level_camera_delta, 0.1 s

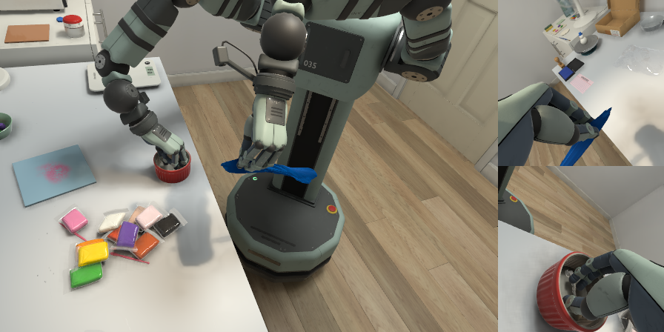R -127 596 590, 1 100 0, 97 -1 -23, 16, tips 13 25 105, 20 54 106, 6 54 105, -8 33 56. L 35 377 386, -29 96 -3, -23 -4 97, 0, tips 13 -30 106, 18 -39 105, 5 -39 104, -10 -38 102. Camera 623, 8 70 71, 99 -11 0

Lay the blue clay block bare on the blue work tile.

R500493500500500500499t500499500i500500500m500500500r500500500 L500500500t504465483i498516491m499506497r501503499
